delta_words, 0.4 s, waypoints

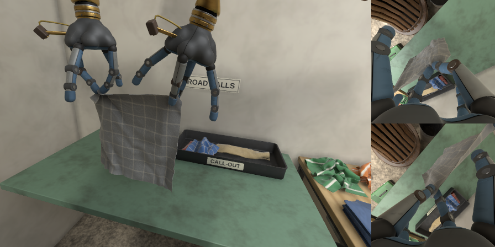R -23 118 488, -30 95 8, 25 0 97, 0, tips 0 -7 182, 116 0 177, 0 12 184, -116 0 177. L -249 116 548, 5 100 -2, -98 5 17, 0, tips 0 9 177, 116 0 177, 1 -11 176, -115 0 177. Base. Camera 485, 2 36 93, 100 -6 0

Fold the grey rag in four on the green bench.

R right 2 down 37 away 8 tipright 1t500517491i500500500m500475487r500500500 L right 1 down 37 away 9 tipaway 0 close 1t500492495i500500500m500510494r500500500 B500500500
